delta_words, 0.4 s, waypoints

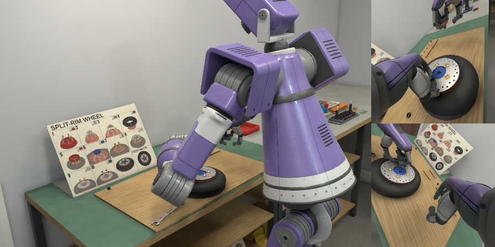R 157 587 1476, 0 100 0, -96 0 27, 12, tips 18 27 106, 17 66 108, 6 43 74, -10 40 66. L 3 642 1329, 11 99 10, -4 10 -99, 7, tips 18 -31 107, 18 -63 108, 6 -44 72, -10 -40 65. Base. Camera 709, -1 31 95, 100 5 0

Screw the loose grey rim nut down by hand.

R near 1 tipaway 0 open 1i500500500m500500500r500500500 L left 1 down 1 near 2 tipnear 5 ccw 49 tipright 4 open 1t500500500i499501500m500501503r500500501 B500500500
